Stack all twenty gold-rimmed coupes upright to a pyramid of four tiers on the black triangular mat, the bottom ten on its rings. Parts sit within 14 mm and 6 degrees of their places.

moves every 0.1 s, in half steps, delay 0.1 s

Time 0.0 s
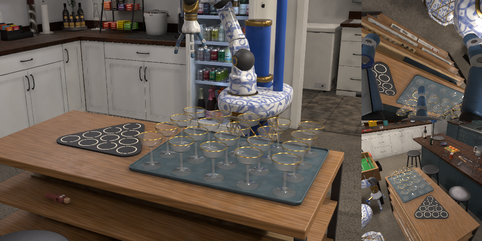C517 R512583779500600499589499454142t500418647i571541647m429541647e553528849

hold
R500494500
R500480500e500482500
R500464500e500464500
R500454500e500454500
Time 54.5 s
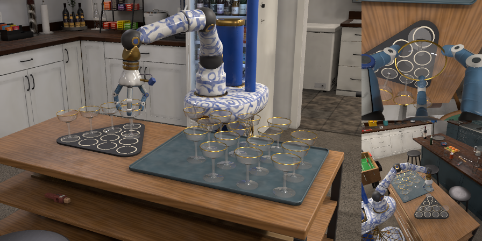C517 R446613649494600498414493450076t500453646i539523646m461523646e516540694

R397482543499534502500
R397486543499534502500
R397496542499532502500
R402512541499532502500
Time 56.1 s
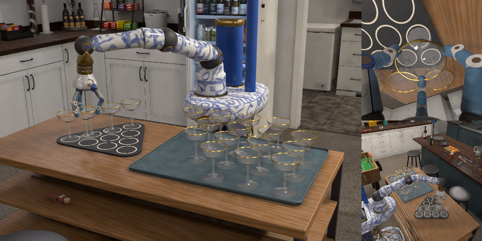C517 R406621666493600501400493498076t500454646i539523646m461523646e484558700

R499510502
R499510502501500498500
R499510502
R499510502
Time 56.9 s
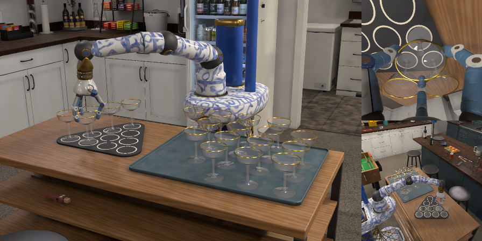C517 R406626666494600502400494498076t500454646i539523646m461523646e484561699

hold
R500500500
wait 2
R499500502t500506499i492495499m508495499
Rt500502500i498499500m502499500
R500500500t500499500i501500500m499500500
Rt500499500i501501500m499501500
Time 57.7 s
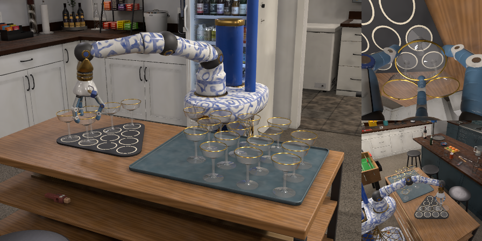C517 R406626666494600502400494498079t500452646i541524646m459523647e484561699

Rt500498500i501501500m499501500
Rt500498500i502501500m498501500
Rt500495500i505502500m494503500
Rt500496500m495503500
Ri503502500m497502500
hold
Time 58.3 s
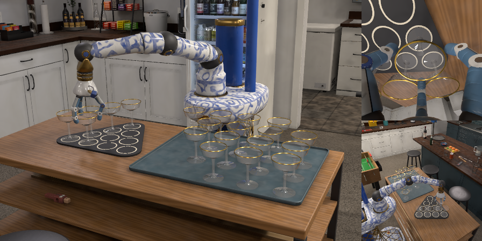C517 R406626666494600502400494498090t500447646i545526646m454526647e484561699

R500494500
R502476501
R504462499
R512462495
R524472491
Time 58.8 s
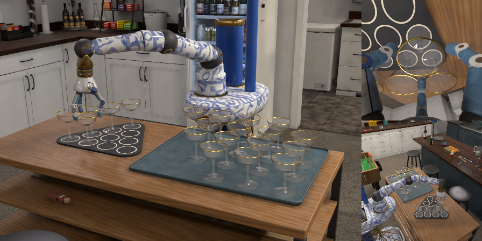C517 R406621666494600502400494498090t500447646i545526646m454526647e485558699

R546480481
R568486471
R585486461501500498500
R595488456e582472473
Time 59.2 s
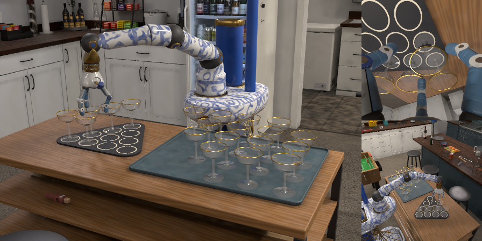C517 R417617661494600501400494498090t500447646i545527646m454526647e497551695

R600488455499500497500e582474477
R601488456e579474482
R599488457501500496500e574478489
R600488455501500496500e569484492
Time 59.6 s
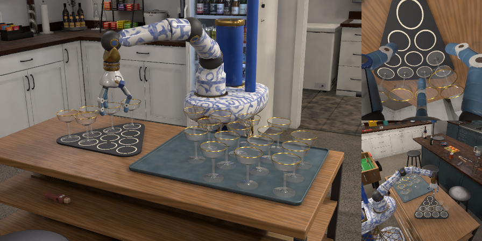C517 R439614651495600501400495498090t500447646i546527646m454526647e515545691

R600490455
R600490455
R600488455499500497500
R599490457
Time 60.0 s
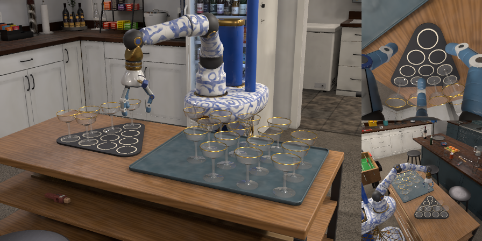C517 R461612642496600501400496498090t500447646i546527646m454526647e529542691

R599490457499500496500
R600488455e550502501
R600490455e551506499
R600494455e546508500
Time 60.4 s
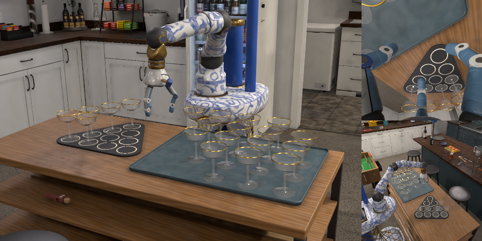C517 R482610632498600500400498498090t500447646i546527646m454526647e541541691

R599500457499500497500e542510498
R595512456
R587530462499500497500
R570542469
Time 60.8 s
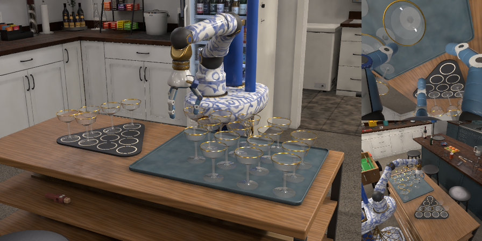C517 R503611623498600500400498498090t500447646i546527646m454526647e550544691

R543542482499500497500
R524532491
R509518497
hold
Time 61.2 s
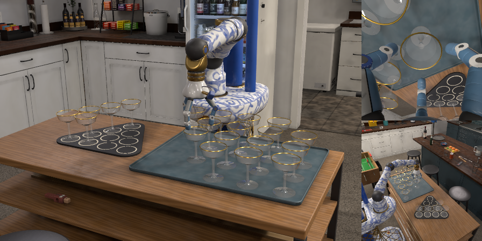C517 R512619619500600500400500498090t500447646i546527646m454526647e552547690

hold
hold
R497514501t500497500i503501500m497502500
R495530503
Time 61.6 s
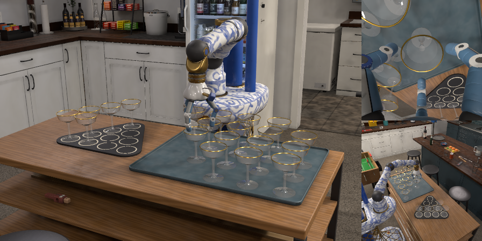C517 R512620619500600500400500498090t500447646i546527646m454526647e552548690

R496530501
R498520499500498500500i501501500
R499512502
R499508502500500500500
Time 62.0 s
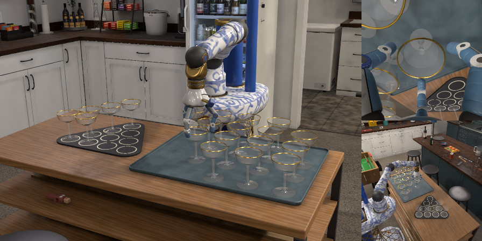C517 R511626619500600500400500497096t500444647i548528646m452528647e552549689

hold
hold
hold
Rt500506500i495497500m505497500
R500500500t500511500i490494500m509495500
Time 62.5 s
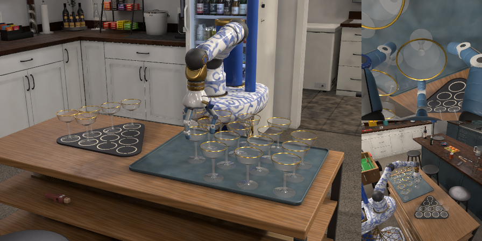C517 R511626620500600500400500498094t500445647i547527646m452528647e553549689

Rt500511500i489494500m510494500
Rt500501500i498499500m502499500
Rt500504499i494497499m506497499
Rt500509499i489493498m512493498
Rt500511498i486492497m514492497
Ri487492498
R500490500
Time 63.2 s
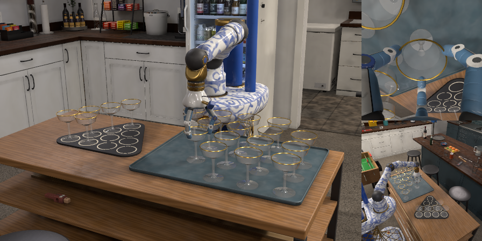C517 R511627620500600500400500498077t500454646i540523646m459524646e553549689

R500474500t500509499m513492498
R491468508
R476472518e496488505
R455480530
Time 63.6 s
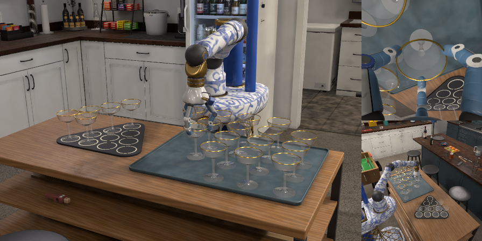C517 R510622621500600500400500498077t500454646i540523646m460523646e552547690

R437484541
R423484554
R417484558
R415484559e467480506
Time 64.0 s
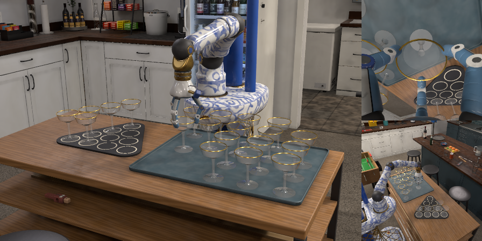C517 R496618630500600499400500497077t500454646i540523646m460523646e547541692

R415484559e465484504
R415486559
R415486559502500501500
R415484559
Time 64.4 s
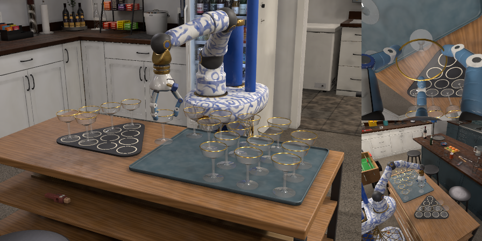C517 R477616643500600499400500497077t500454646i540523646m460523646e538537694

R412484561
R413486559e449496503
R415486559e449502501
R415486559
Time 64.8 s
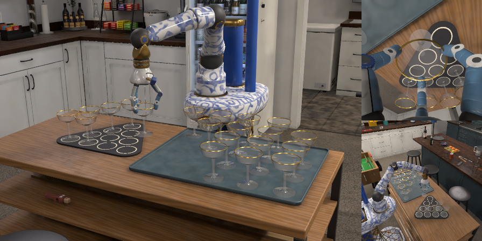C517 R459613655500600500400500497077t500454646i540523646m460523646e527536695

R414486561500502500500
R413492559
R415502558502500501500
R420518555e441520503
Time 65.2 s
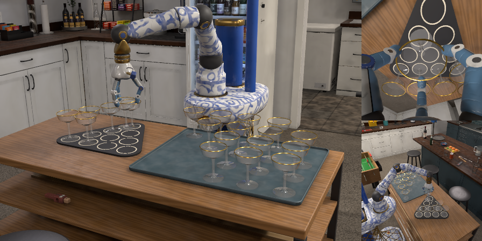C517 R440611668500600500400500498077t500454646i540523646m460523646e513536698

R431532548e448526499
R450540535
R470538522
R486528510
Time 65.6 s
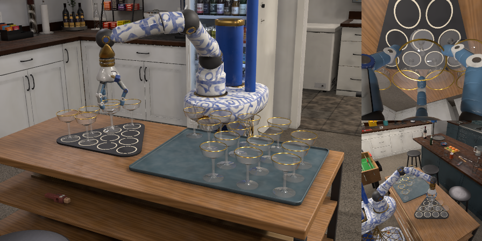C517 R427618677501600500400501498077t500454646i540523646m460523646e504541697

hold
hold
hold
R499502502
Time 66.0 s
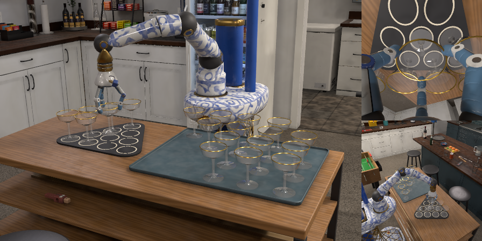C517 R426621678500600500400500498077t500454646i540523646m460523646e504542697

R499506502
R499508502
R499510502
R499510502
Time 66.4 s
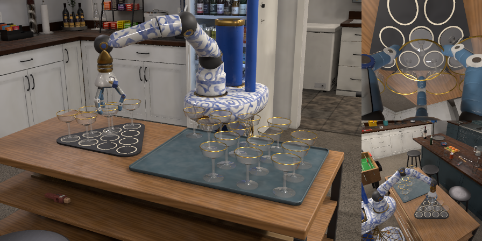C517 R426622678500600500400500498077t500454646i540523646m460523646e503542697

R499510502
R499510502i487494498m512492498
R500510500
R500508500
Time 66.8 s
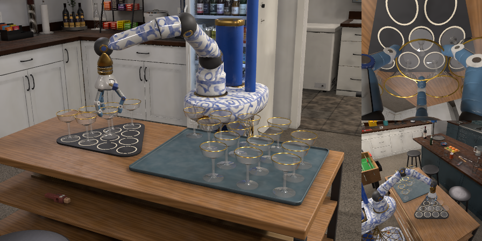C517 R426625679500600500400500498077t500454646i540523646m459523646e503543696

R500506500
hold
hold
Rt500507499i490495499m509494499
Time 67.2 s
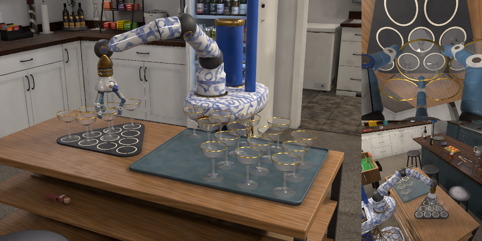C517 R426626679500600500400500498079t500452646i540523646m458523647e503543696

Rt500502500i497498500m503498500
Rt500499500i501500500m499500500
Rt500499500i501500500m499501500
Rt500498500i502501500m499501500
Rt500498500i502501500m499501500
Rt500495500i504503500m496502500
Rt500496500i504502500m497502500
hold
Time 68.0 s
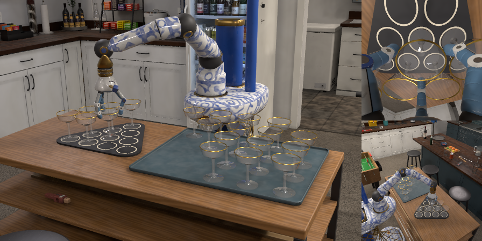C517 R426626679500600500400500498087t500448646i544525646m455525647e503543696

hold
R500498500
R500482500
R502466501
R513466493500498500500
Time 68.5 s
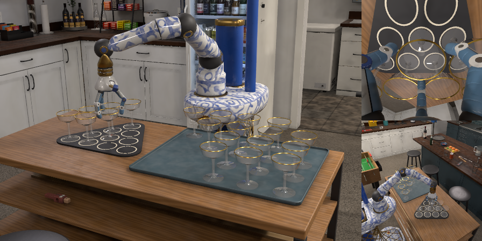C517 R426623679500600500400500498090t500447646i545526646m454526647e503542697

R529474482500496500500
R550482465500494500500e542486492
R570486455500494500500e556486488
R584488446500492500500e566484491
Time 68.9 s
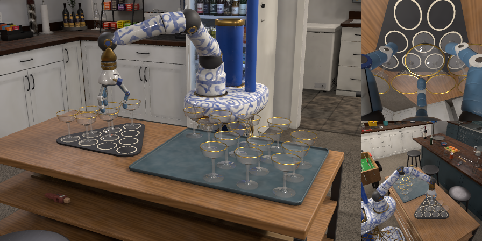C517 R434618673500600500400500495090t500447646i546526646m454526647e512538696

R591488442501490498500e566484495
R592488438501490498500e564488497
R592486438500490500500e563488500
R594488439500490500500e560490502
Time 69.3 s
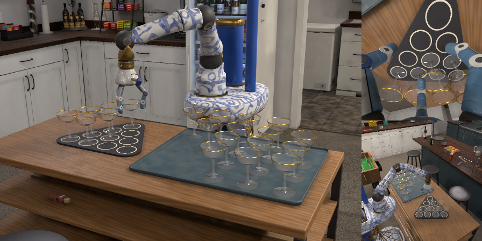C517 R453616661500600500401500487090t500447646i546526646m454526647e527535696

R594488439501490498500e556496501
R592488438499490497500e552498501
R594488439499490497500
R594488439500490500500
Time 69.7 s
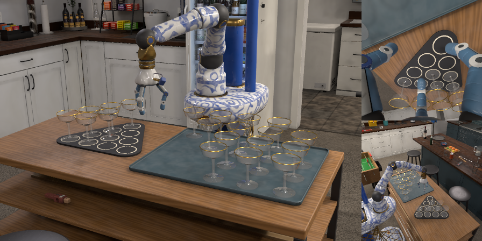C517 R473613647500600500402500480090t500447646i546526646m454526647e538534696

R592488438500488500500
R592488438500488500500
R594488441499490497500e537516495
R594490441499490497500
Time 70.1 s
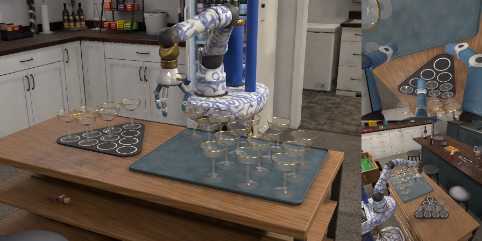C517 R494610634499600500404500472090t500447646i546526646m454526647e547536696

R594490439500490500500
R594490441500490500500
R595494442498490499500
R595504442498490499500
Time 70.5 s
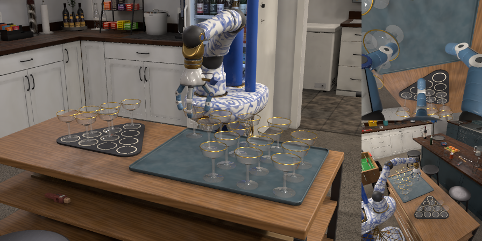C517 R514608621499600501406500465090t500447646i546526646m454526647e552542693

R591514442499490497500
R579532447499490497500
R565546453498490499500
R544548467e506546479
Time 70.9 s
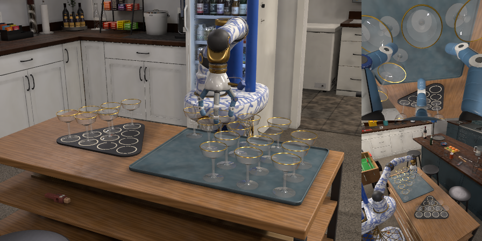C517 R532613610500600500409500458090t500447646i546526646m454526647e553552688

R522540482499496497500e506534487
R506522494e504514495
R501508498e501502498
hold
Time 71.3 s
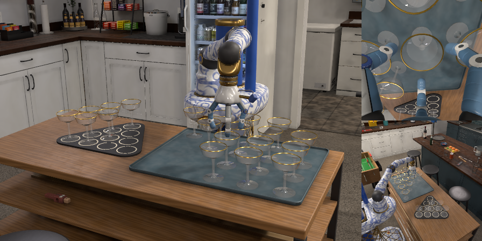C517 R537620606500600500410500456090t500447646i546526646m454526647e554556686

hold
R498514499t500498500i502502500m498502500
R498528499499498502500t500497500i503502500
R500528500
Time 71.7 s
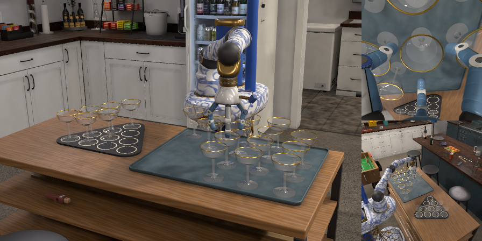C517 R537622606500600500410500456092t500446646i546527646m453527647e554557686

R500522500500500500500
R500514500
R500508500m499500500
hold
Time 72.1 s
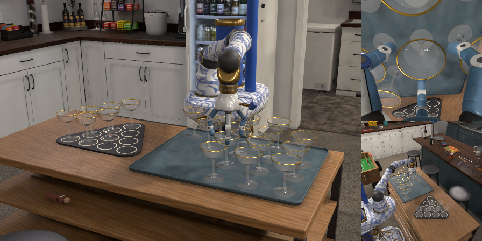C517 R537626606500600500410500456096t500444646i548528646m452528647e555558685

hold
hold
Rt500506500i495497500m505497500
Rt500511500i490494500m510495500
Rt500511500i489494500m511494500
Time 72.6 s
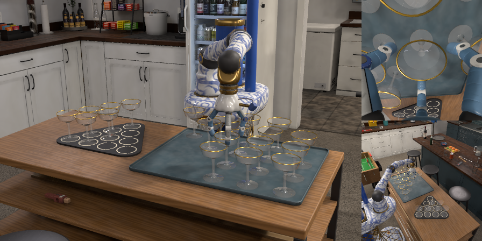C517 R537626606500600500410500456085t500450646i544525646m456525647e555558685

Rt500501500i498498500m502499500
Rt500503499i494496499m506497499
Rt500508499i488493498m512493498
Rt500511499i485492498m514492498
hold
R499490502
R499474502
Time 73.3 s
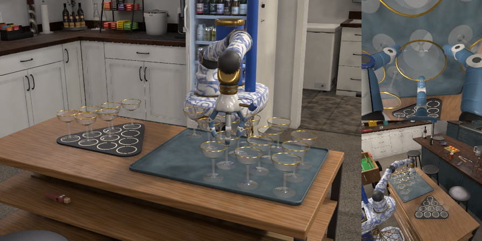C517 R537626606500600500410500456077t500454646i540523646m460523646e555558686

R488468505500502500500
R469474513500504500500
R445482523500506500500
R425484533500508500500
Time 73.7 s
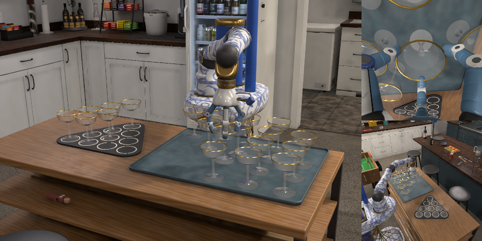C517 R533621608500600500410500457077t500454646i540523647m460523646e554553687

R410484539502510501500
R401484543502510501500e478474510
R399486544500510500500e475478507
R400486545500512500500e469480505
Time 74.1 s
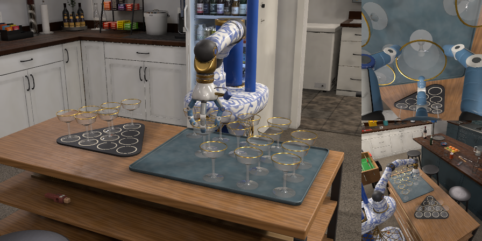C517 R513618616500600500407500464077t500454646i540523647m460523646e549547689

R400486545502512501500e463482503
R399486544502510501500e458486502
R399486544502510501500
R400486545499512502500
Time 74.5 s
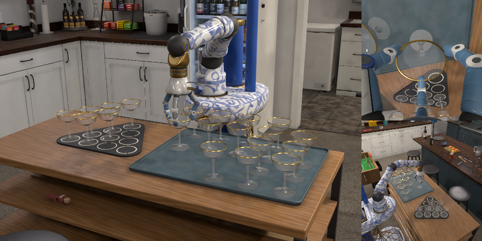C517 R491615626501600500404501471077t500454646i540523647m460523646e540543690

R400486545499512502500
R400488545502512501500
R399488542502510501500e442506499
R399488542500510500500e441508501
